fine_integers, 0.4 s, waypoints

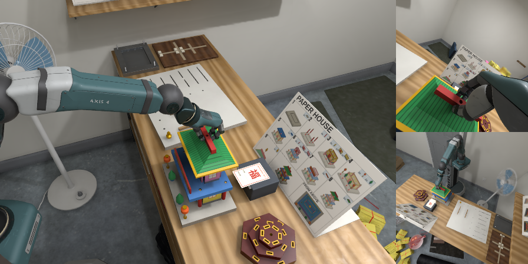R 272 -617 272, 11 0 -99, 16 -99 2, 12, tips 15 32 124, 24 59 126, 7 60 125. Base. Camera -341 -527 928, 69 -7 -72, -9 -100 1
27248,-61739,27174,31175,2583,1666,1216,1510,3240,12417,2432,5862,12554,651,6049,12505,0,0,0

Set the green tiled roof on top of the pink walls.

27125,-61561,26219,31155,2607,1652,0,1620,3950,12224,2329,5274,12357,623,5803,12384,-1,0,0
